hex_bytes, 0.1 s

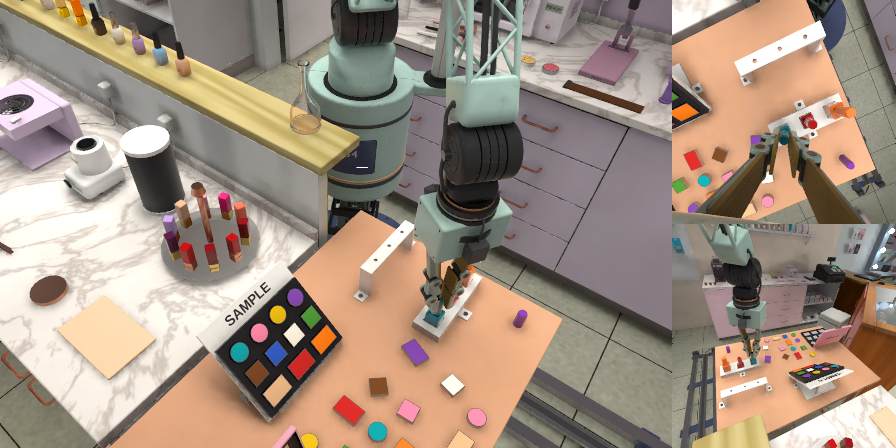R 201 761 543, 0 100 0, 94 0 34, 17. Base. Camera 854, 1 72 69, 100 -1 0

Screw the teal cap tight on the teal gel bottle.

800800800800800800D7F800800800
